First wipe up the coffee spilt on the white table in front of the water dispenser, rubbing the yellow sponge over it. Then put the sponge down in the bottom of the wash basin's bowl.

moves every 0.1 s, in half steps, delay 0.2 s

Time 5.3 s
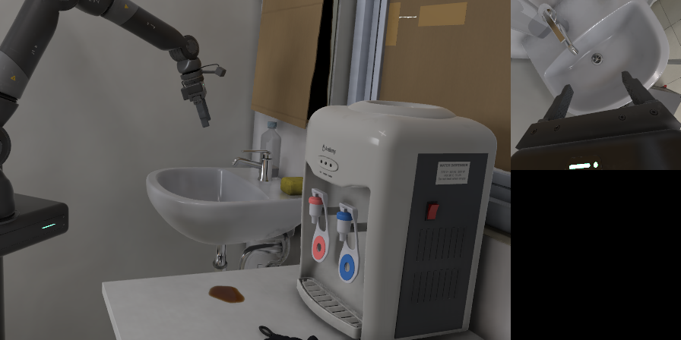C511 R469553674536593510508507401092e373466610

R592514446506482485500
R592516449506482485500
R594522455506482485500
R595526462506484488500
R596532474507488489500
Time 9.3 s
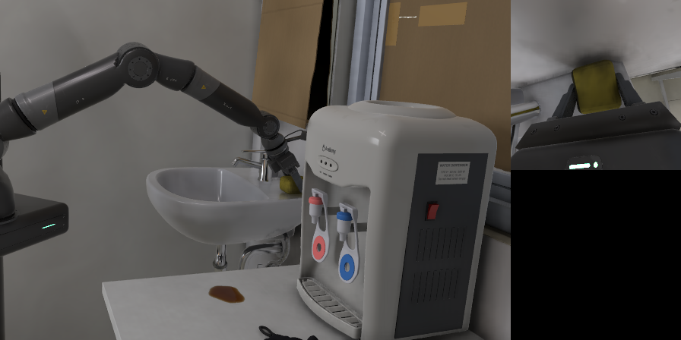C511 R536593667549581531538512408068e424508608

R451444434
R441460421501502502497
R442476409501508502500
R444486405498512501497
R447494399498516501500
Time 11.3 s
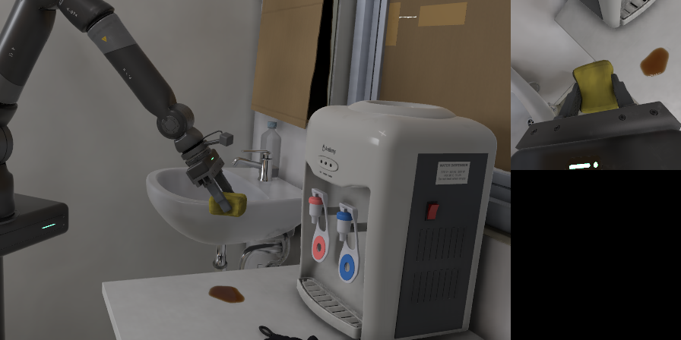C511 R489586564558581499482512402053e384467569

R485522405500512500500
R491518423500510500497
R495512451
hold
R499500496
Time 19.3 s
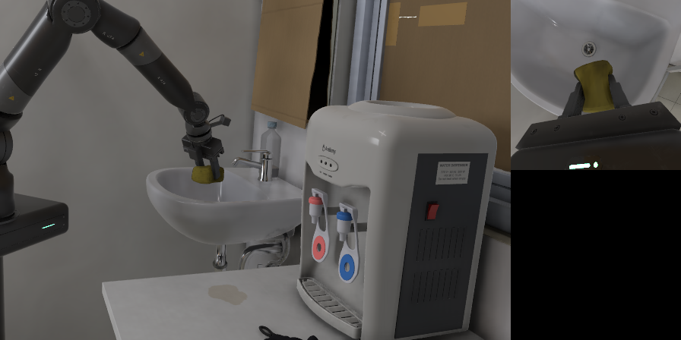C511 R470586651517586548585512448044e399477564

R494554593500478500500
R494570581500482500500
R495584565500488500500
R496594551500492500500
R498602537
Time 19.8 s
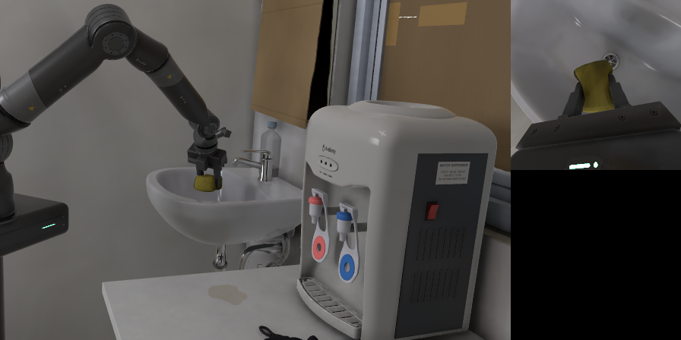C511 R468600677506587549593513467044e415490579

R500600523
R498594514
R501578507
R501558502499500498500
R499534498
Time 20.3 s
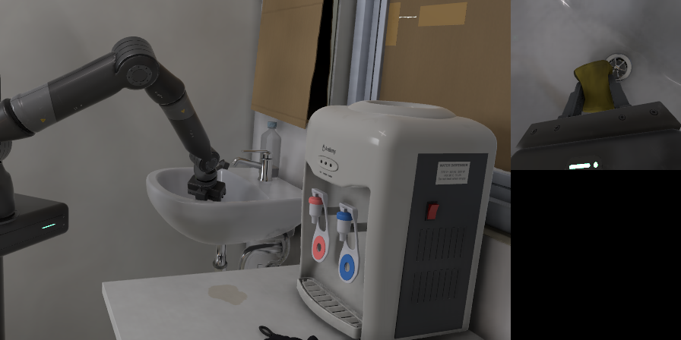C511 R468627685504587550594513469044e427507590

R499512498
hold
hold
R500500500500500500540
R500500500500500500540
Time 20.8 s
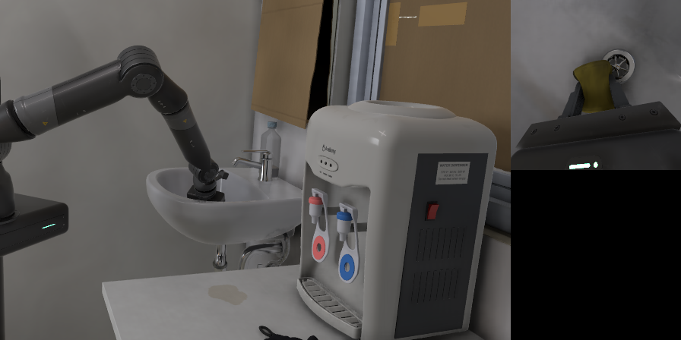C511 R468633685505587549594512469044e429512593

R500502500500500500540
R500502500500500500540
R500500500500500500530
hold
hold
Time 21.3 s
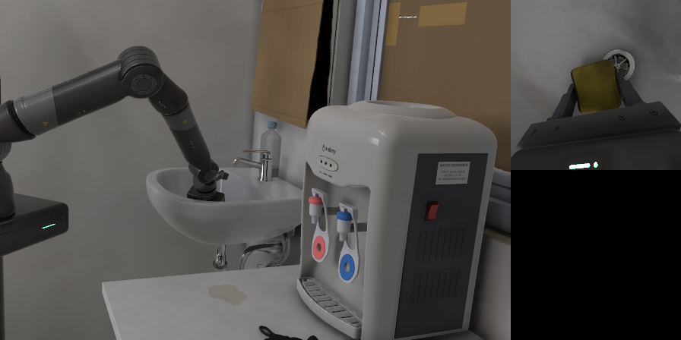C511 R468633685505587549594512469075e429512593

hold
R500494497
R499472486
R498448471
R496430462
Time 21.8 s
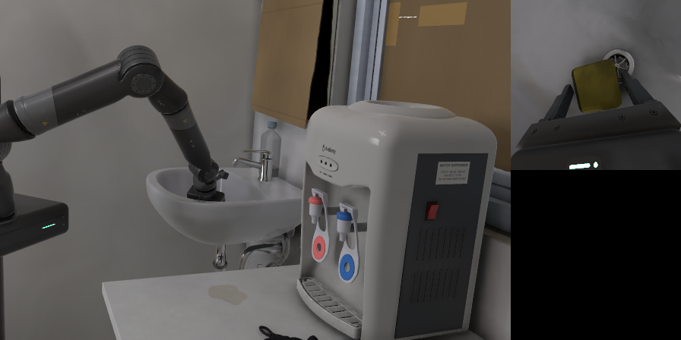C511 R468631683505587549594512469090e429510591

R492418461
R490410465
R488408471
R486406475
R487406477
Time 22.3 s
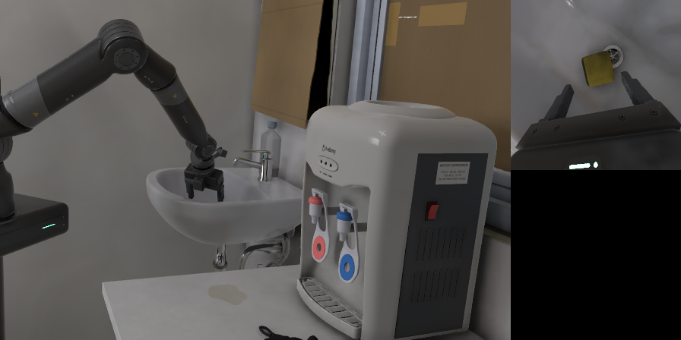C511 R465609674505587549594512469090e419495579

R486410478
R487416480
R489430483
R490448487
R495474494
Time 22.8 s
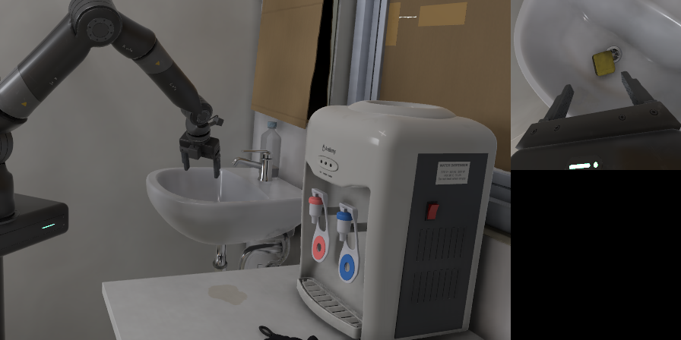C511 R462587668505587549594512469090e408483573

R499492498
hold
hold
hold
hold
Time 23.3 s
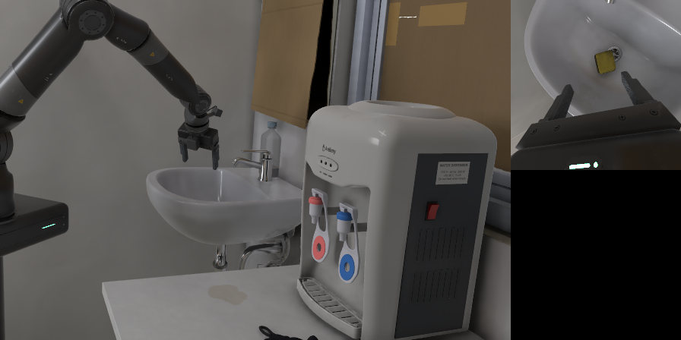C511 R461582667505587549594512469090e404480571

hold
hold
hold
hold
hold
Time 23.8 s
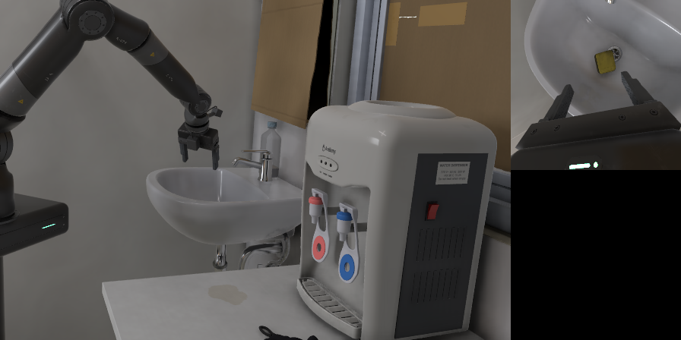C511 R461582667505587549594512469090e404480571

hold
hold
hold
hold
hold
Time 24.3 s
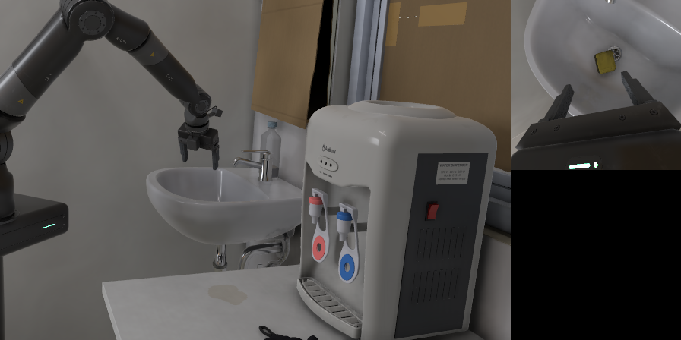C511 R461582667505587549594512469090e404480571

hold
hold
hold
hold
hold
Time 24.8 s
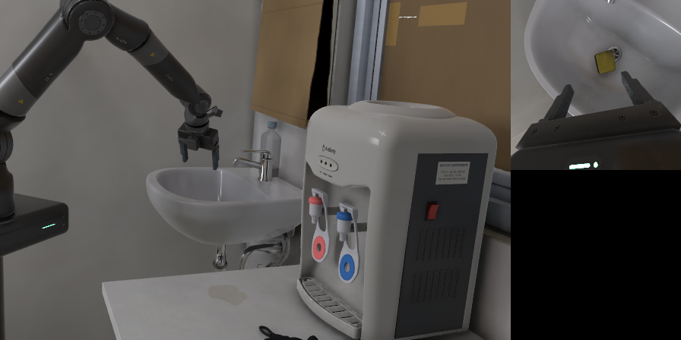C511 R461582667505587549594512469090e404480571

done
